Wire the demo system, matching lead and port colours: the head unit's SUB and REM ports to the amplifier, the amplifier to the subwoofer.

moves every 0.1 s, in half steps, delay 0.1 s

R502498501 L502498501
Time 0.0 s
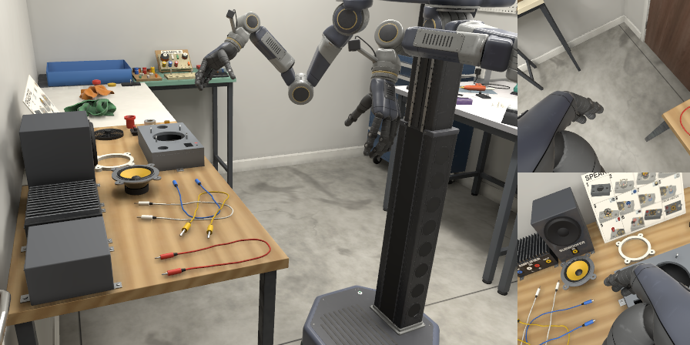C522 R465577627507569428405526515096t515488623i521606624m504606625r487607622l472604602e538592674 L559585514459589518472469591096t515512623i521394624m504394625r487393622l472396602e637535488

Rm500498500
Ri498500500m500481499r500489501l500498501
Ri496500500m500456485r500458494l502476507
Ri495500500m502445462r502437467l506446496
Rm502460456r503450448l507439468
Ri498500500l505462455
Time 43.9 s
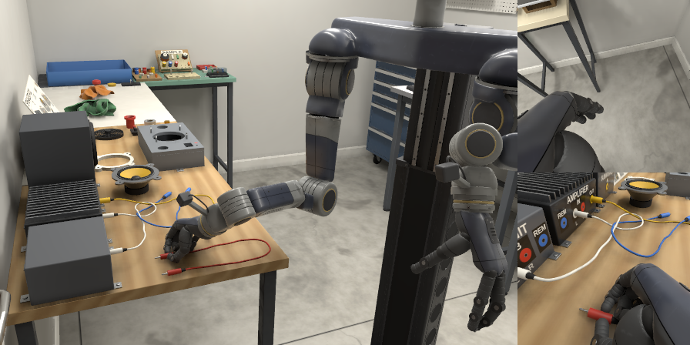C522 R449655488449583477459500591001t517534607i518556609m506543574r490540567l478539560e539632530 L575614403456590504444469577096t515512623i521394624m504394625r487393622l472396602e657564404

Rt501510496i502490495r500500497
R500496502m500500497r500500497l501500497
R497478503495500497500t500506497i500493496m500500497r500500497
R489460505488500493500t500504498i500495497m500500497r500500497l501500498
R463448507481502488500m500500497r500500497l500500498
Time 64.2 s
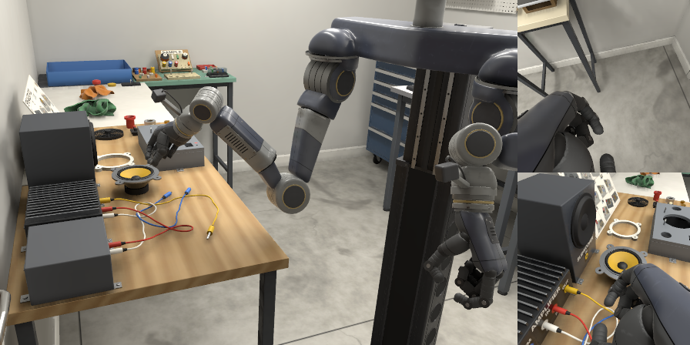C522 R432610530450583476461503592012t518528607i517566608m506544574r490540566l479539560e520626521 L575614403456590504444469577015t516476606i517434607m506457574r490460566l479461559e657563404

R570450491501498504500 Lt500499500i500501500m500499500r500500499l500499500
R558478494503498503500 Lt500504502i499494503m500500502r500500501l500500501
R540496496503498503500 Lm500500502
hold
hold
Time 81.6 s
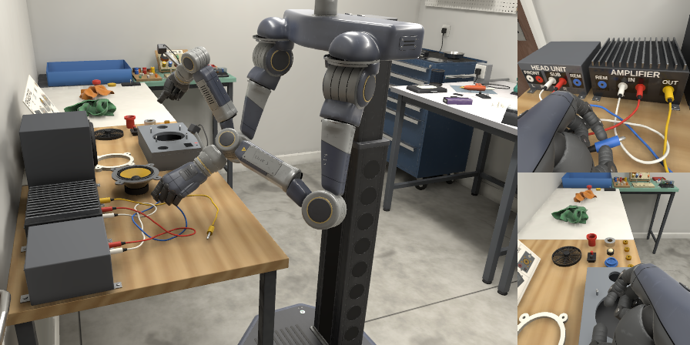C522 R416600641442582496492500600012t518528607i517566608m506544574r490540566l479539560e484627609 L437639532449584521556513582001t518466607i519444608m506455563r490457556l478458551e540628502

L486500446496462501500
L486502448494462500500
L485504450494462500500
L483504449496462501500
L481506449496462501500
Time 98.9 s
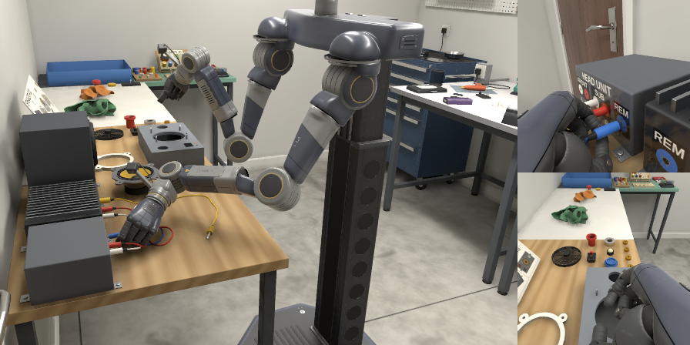C522 R416599641442582496492500600012t518528607i517566608m506544574r490540566l479539560e484627609 L418651493446576463487535593000t516457605i519450608m506455561r490457556l478458551e512616505

L498506491502500480500
L495502488502500492500
L491500487
L491500487
hold
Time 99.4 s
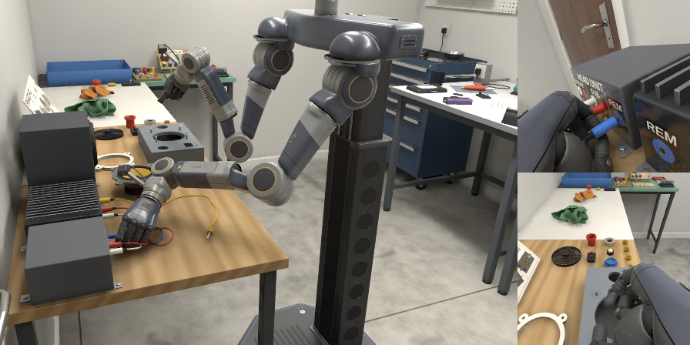C522 R417599641442582496492500600012t518528607i517566608m506544574r490540566l479539560e484627609 L418652493458582462492538592000t516457605i519450608m506455560r490457556l478458551e508614506

L493502490
hold
hold
hold
hold
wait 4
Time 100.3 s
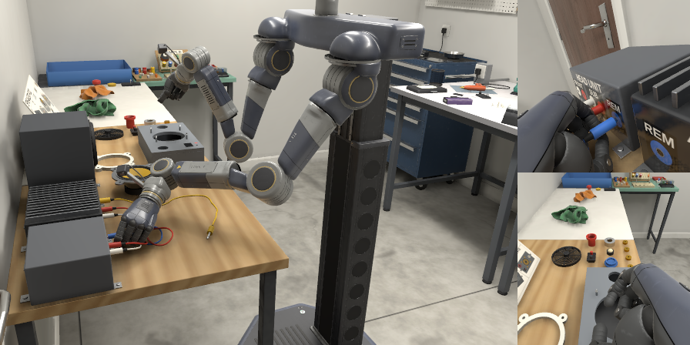C522 R417599641442582496492500600012t518528607i517566608m506544574r490540566l479539560e484627609 L417652492458582462492538592000t516457605i519450608m506456560r490457556l478458551e508614506

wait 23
L495498488490500493500
L494498486479502488500
L491496487475502486500
L489492488476502489500
L486492490486502492500
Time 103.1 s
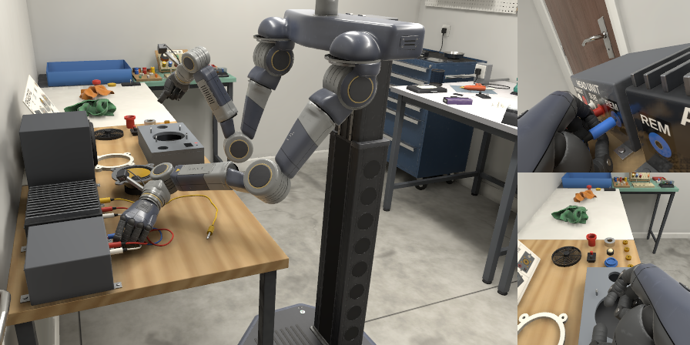C522 R417599641442582496492500600012t518528607i517566608m506544574r490540566l479539560e484627609 L417652491462579452495551586000t516457605i519450608m506456559r490457556l478458551e506613508

L482496489
L477498487499500498500
L475496486
hold
L481494493
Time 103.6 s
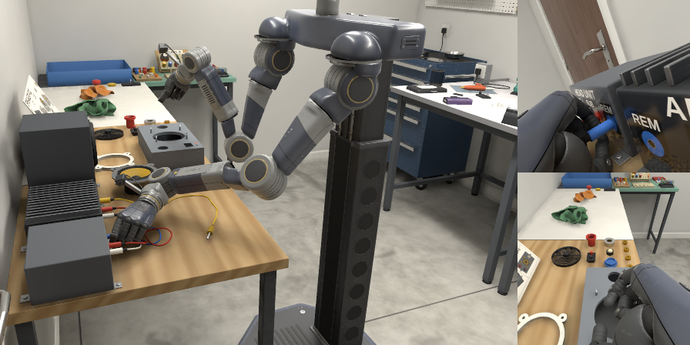C522 R417599641442581496492500600012t518528607i517566608m506544574r490540566l479539560e484627609 L416652490463576446498557582000t516457605i519450608m505456558r490457556l478458551e504611510

hold
hold
hold
hold
hold
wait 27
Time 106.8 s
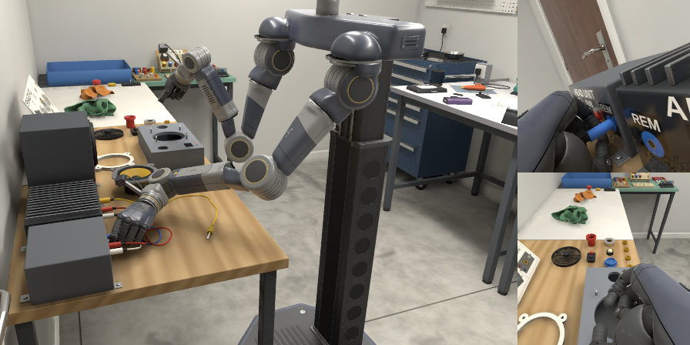C522 R417599641442581496492500600012t518528607i517566608m506544574r490540566l479539560e484627609 L416652489463576446498557582000t516457605i519450608m505456558r490457556l478458551e504611509

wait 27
L493496496
L504498501503496497500
L510498503509488505500
L515496506513478512500
L518494511516476515500
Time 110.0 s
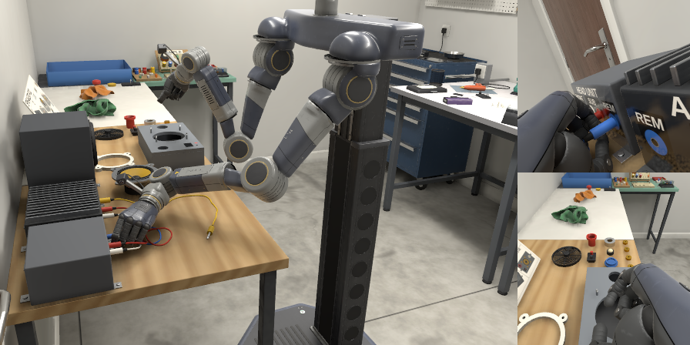C522 R416600641442582496492500600012t518528607i517566608m506544574r490540566l479539560e484627609 L417652490462576447494555583000t516457605i519450608m506455560r490457556l478458551e505612509

L521490514516476515500e489492509
L523490515516474517500
L519490514516476517500i507525475
L512494508509486511500t505482486i505518484m500500502r500501502l501501501
Lt502498496i500500495m500501507r500502507l501502505
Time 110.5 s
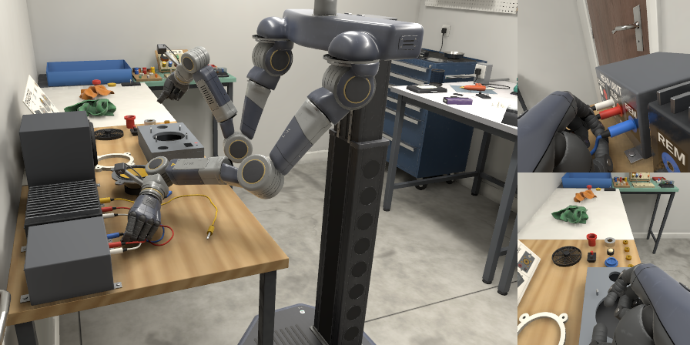C522 R416600641442582496492500600012t518528607i517566608m506544574r490540566l479539560e485627609 L421650494461578450468539586000t516457606i519450608m507455562r490457556l478458551e503611512

Lt501512501i498486500m500500507r500502506
L506498502t501515503i498485501m500501509
Lt500516504r500500502l500500502
Lt499511501r500500502
Lt500504499l500500502
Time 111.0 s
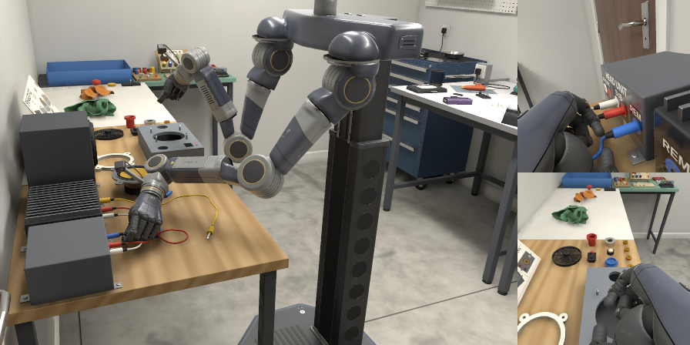C522 R416599641442582496492500600012t518528607i517566608m506544574r490540566l479539560e485627609 L422650494461578451465537586009t518471608i518437608m507457573r490459562l479460556e503612512

L502496499t500502499i500497500r500500502
L503486503505500504500t500500499r500500502
L504474509509500507500t500499499l500501501
L505466512510500507500t500497500r500500501
L504462514510502507500i500501500
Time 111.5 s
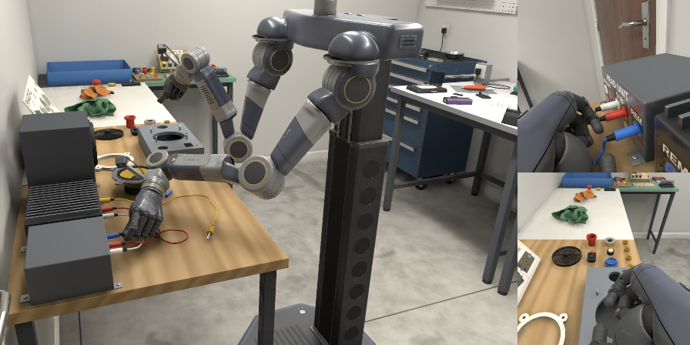C522 R416600641442582496492500600012t518528607i517566608m506544574r490540566l479539560e485627609 L422647495459578453465534587015t518475606i518433608m507457574r490459565l478460558e504612511

L504462514510502507500l501500501
L505466512509500507500
L502480507505500506500
L501492502
L502498501500500500500
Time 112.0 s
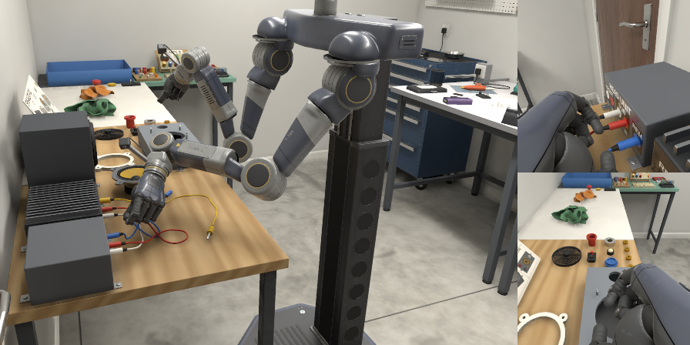C522 R416599641442582496492500600012t518528607i517566608m506544574r490540566l479539560e485627609 L422639499454579460464524590012t518473607i518434608m507457574r490459566l479461560e505612510

hold
L502498499500502500500
L504492501502516501500
L505484504503530503500
L509480513505536504500e543522465
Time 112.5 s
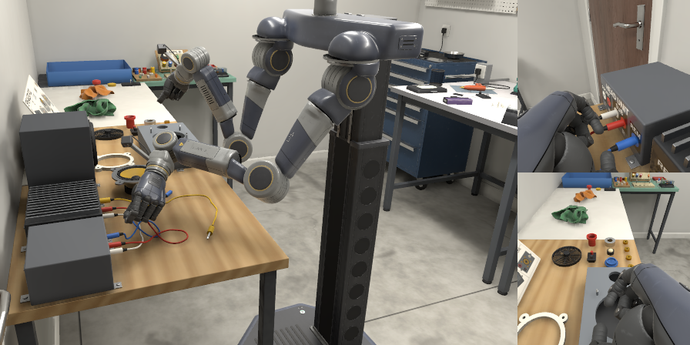C522 R416600641442582496492500600012t518528607i517566608m506544574r490540566l479539560e485627609 L422638499451580465471524593012t518473607i518434608m507457574r490459566l479461560e507613508

L510482522505538504500
L508484531503538503500
L508486538504538501500
L509490542504538501500
L510494545504538501500
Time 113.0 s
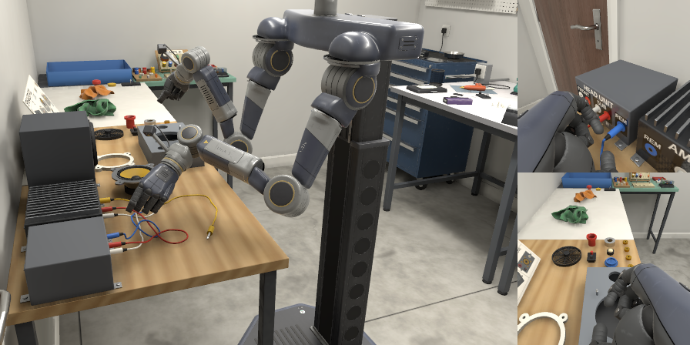C522 R416599641442582496492500600012t518528607i517566608m506544574r490540566l479539560e484627609 L424633508441580488505519598012t518473607i518434608m507457574r490459566l479461560e518619502

L510496545506536502500e536512490
L510496545506536502500
L508498544504538501500
L508500544504538499500
L508500544506538500500
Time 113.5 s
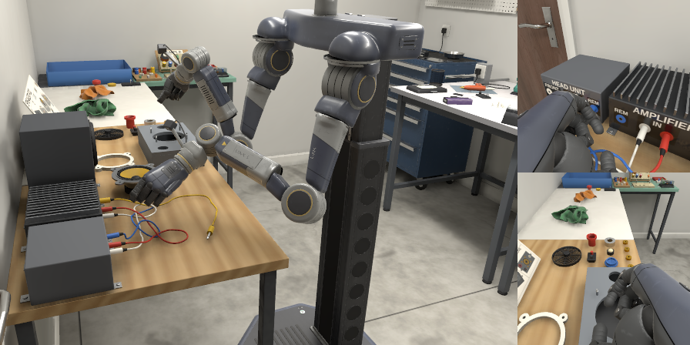C522 R416599641442582496492500600012t518528607i517566608m506544574r490540566l479539560e484627609 L426633521440579512539516591012t518473607i518434608m507457574r490459566l479461560e529623500

L508502546506538500500e524504490
L508502546504536499500e518500487
L508502544504536499500e515498485
L508504546504538499500
L506506545504538499500
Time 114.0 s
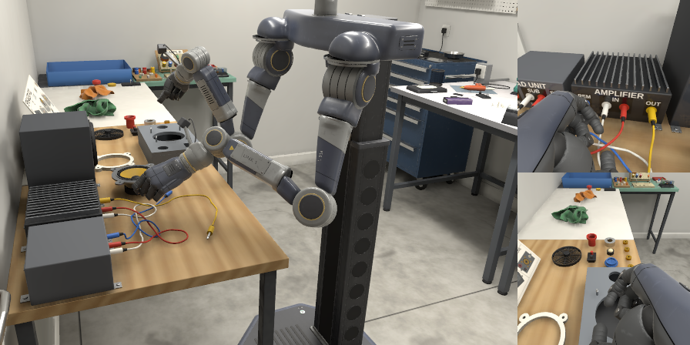C522 R416600641442582496492500600012t518528607i517566608m506544574r490540566l479539560e484627609 L428634534450579535568511572012t518473607i518434608m507457574r490459566l479461560e535624497

L506506543505538497500
L506508543505538497500
L506508543503536497500e485478466
L506510545503536497500e477472464
L504512545503538497500e475468466
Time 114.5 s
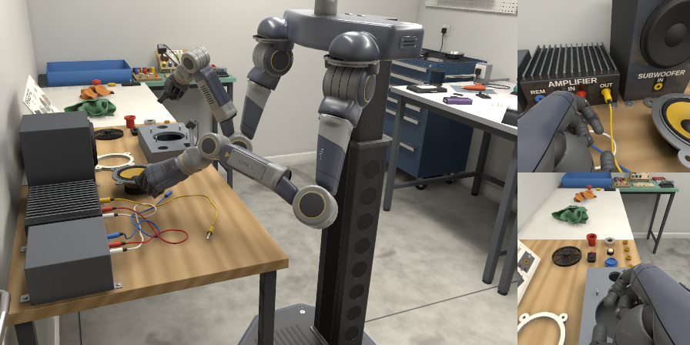C522 R416599641442582496492500600012t518528607i517566608m506544574r490540566l479539560e484627609 L430636548467578553589507544012t518473607i518434608m507457574r490459566l479461560e534621491

L504514545503538497500e470466468
L506514545503538497500e463462469
L507516541503538497500e459458469
L504518537504536495500
L502520530504536495500
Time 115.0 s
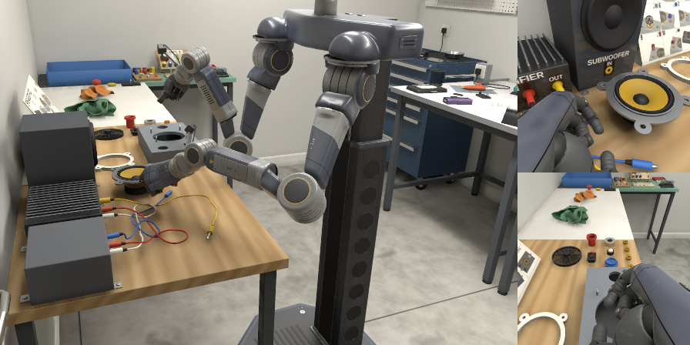C522 R416600641442582496492500600012t518528607i517566608m506544574r490540566l479539560e485627609 L431641560491578562599503510012t518473607i518434608m507457574r490459566l479461560e525611483

L502518521503538497500
L500516515501534496500
L500508508501522498500
hold
hold
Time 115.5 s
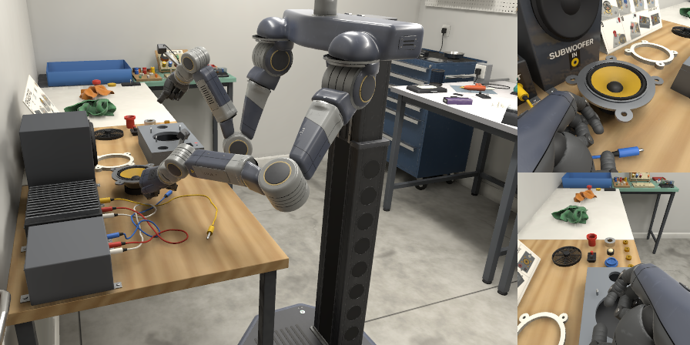C522 R416600641442582496492500600012t518528607i517566608m506544574r490540566l479539560e484627609 L431645564511577563599500483012t518473607i518434608m507457574r490459566l479461560e515603481

hold
hold
hold
L509514507496498501500
L513530514491496502500
L514536525489496501500e491504510
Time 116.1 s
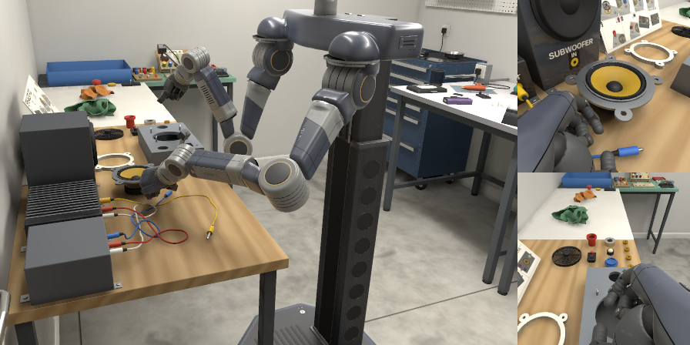C522 R416599641442582496492500600012t518528607i517566608m506544574r490540566l479539560e484627609 L432646564510578562599500484012t518473607i518434608m507457574r490459566l479461560e515603481

L512532531491498502500e487504515
L510526532493498502500e489508518
L506520529e493510519
L506510516
L505504506
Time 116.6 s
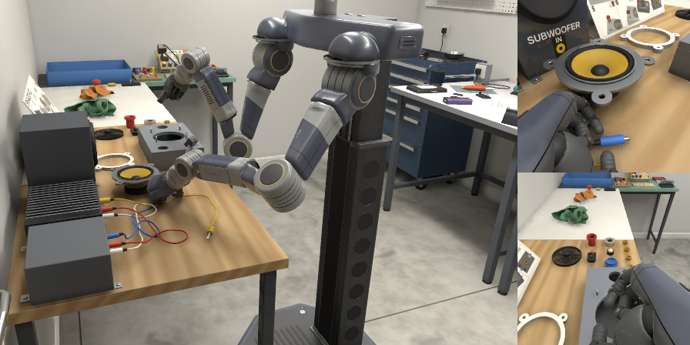C522 R416599641442582496492500600012t518528607i517566608m506544574r490540566l479539560e484627609 L434654572508582557599500486012t518473607i518434608m507457574r490459566l479461560e513605485

hold
Ll500501500
hold
Lt500497500i500504500
Lt500495500i500505500
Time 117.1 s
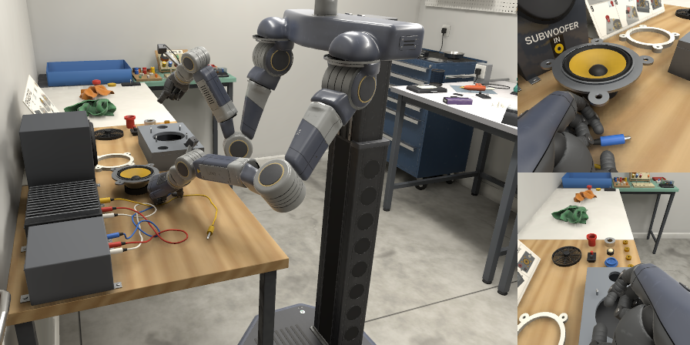C522 R416599641442582496492500600012t518528607i517566608m506544574r490540566l479539560e485627609 L434654572507582556599501486012t518472607i518434608m507457574r490459566l479461560e513605485

Li501505500l500499500
Li501505500
Lt500498500i501505500
Lt500498500i500505500
Lt500497500i500505500
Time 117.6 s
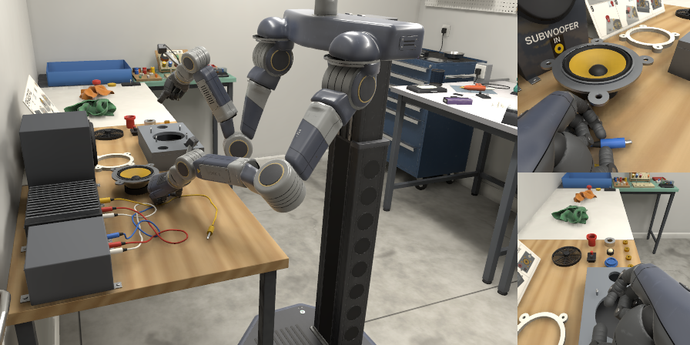C522 R416599641442582496492500600012t518528607i517566608m506544574r490540566l479539560e484627609 L434654572507582556599501486002t518467607i519442608m507457574r490459566l479461559e513605485

Lt500501499i500501499
Lt500497497i501505497m500500499r500500499l500500499
Lt501493496i502508495m500500497r500500497l500500497
L506504502501500498500t501490496i502510495l501500497
L513502499501492498500m500500497r500500497
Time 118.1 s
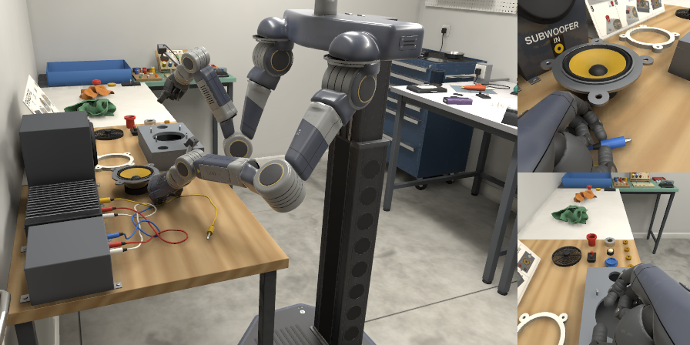C522 R416599641442582496492500600012t518528607i517566608m506544574r490540566l479539560e484627609 L434654572507582556599501486001t518466606i519444608m507457572r490459564l479461558e513605485

L520500495501484498500t501490495m500500497r500500497l501499498
L528494489501474496500m500500497l500500498
L535486487501466496500i502510494m500500497r500500497l500500498
L535474485501462498500m500500497l500500498
L532466482498462499500m500500497r499500497l500499498
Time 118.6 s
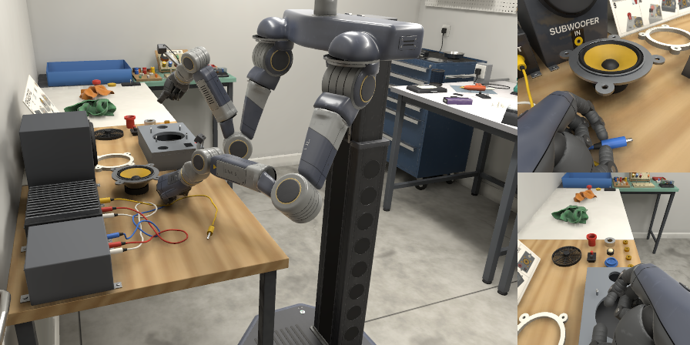C522 R416599641442582496492500600012t518528607i517566608m506544574r490540566l479539560e484627609 L440652570497582557600498508000t518466606i521444609m507457567r491460560l479460554e523614487

L524462474499462498500
L516462465501462498500t501490495m500499497r500499498l500499498e533524522
L506466458501462498500t501493497i499505497e520516518
L497470453499462498500r500499499e508510517
L494480463499470498500t499498502i497499502m499501511r500501509l500502508e498506514
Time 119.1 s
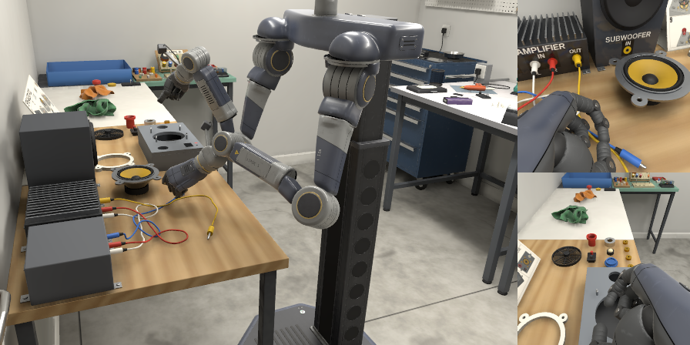C522 R416599641442582496492500600012t518528607i517566608m506544574r490540566l479539560e484627609 L443643561478582552590497543000t518460604i522450605m507456563r490459557l478459552e535623494

L497492482t500498502e496502505
L499498498500496500500t500497502e498500501
Lt500499499i499502499m500499502e498498499
Lt500498498i500503498m500499498r500499498l501499498
Li501504498m500500498r500500498l501500498
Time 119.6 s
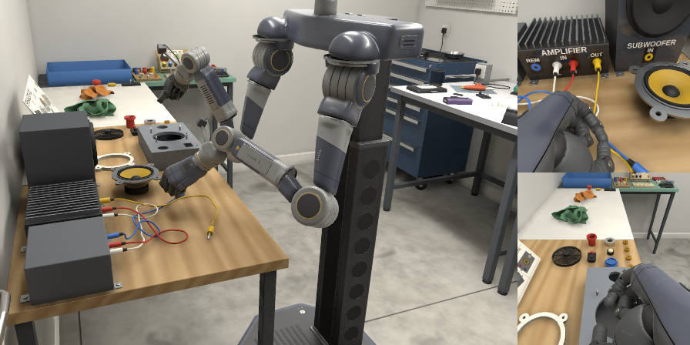C522 R416599641442582496492500600012t518528607i517566608m506544574r490540566l479539560e485627609 L441641557473583550585496552000t517460606i519448608m506457574r490460566l478461560e535624496

L499500502502510501500t501500499i500501499
L497500503504526499500t500505501i499495500m500500501r500500501l500500501
L494500505504536499500t500508501i498489500m500500502r500500502
L494502505504536499500t500509502i498489501m500500502l500500502
L496504507504536499500t500506500e477466458
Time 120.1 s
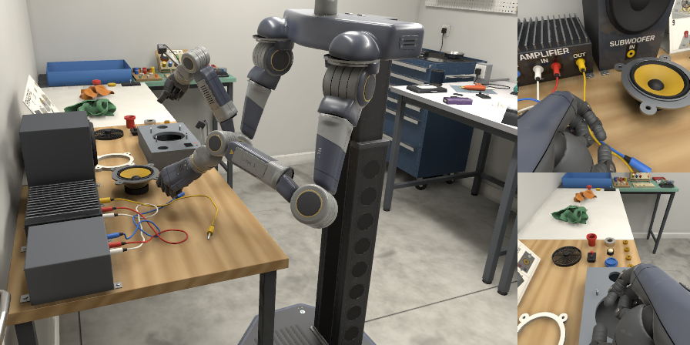C522 R416599641442582496492500600012t518528607i517566608m506544574r490540566l479539560e485627609 L441641558484582556594495534001t517466607i518441607m506457573r490460565l479461559e534621492

L495502509504536499500i500497500e468460458
L495502511504536499500e465458463
L494504513505536497500
L493506510505536497500
L493506509505536497500
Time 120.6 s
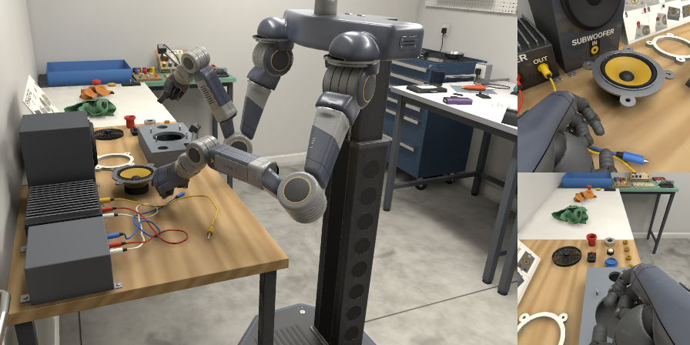C522 R416599641442582496492500600012t518528607i517566608m506544574r490540566l479539560e484627609 L440643561506580560600492500008t517470606i518436608m506457574r490460566l479461560e525611482

L495504509505536497500
L495502509503536497500
L496502507503536497500
L496502507503536497500
L500502506502526499500e471488515
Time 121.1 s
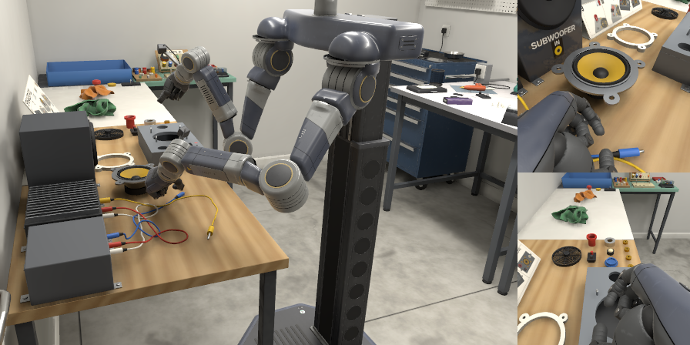C522 R416599641442582496492500600012t518528607i517566608m506544574r490540566l479539560e484627609 L438644563529577557594490467008t517470606i518436608m506457574r490460566l479461560e515604482

L501500502502512501500
L504498501
hold
hold
hold
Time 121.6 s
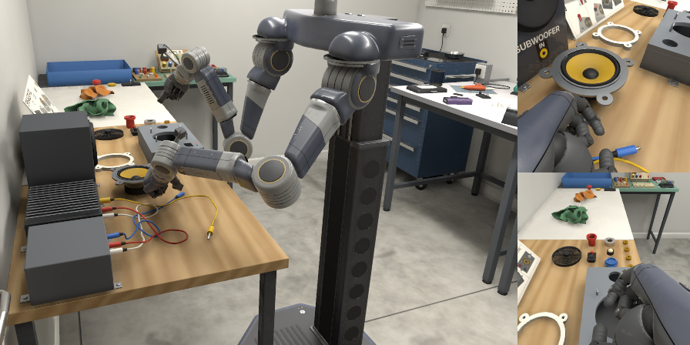C522 R416599641442582496492500600012t518528607i517566608m506544574r490540566l479539560e485627609 L438644564534576555590490459008t517470606i518436608m506457574r490460566l479461560e512602484

L509514507495500503500
L516528515491500504500
L520532524488500505500
L519530528488500505500
L515526527493500504500
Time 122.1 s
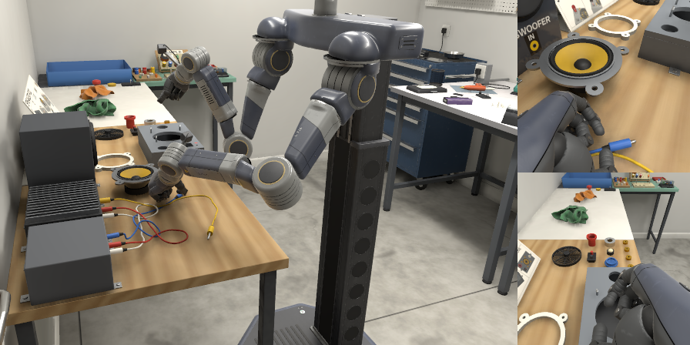C522 R416599641442582496492500600012t518528607i517566608m506544574r490540566l479539560e485627609 L441650567532581550591489459008t517470606i518436608m506457574r490460566l479461560e512604485

L510524522
L507516512
L503506503
hold
hold
Lt500495500i500505500
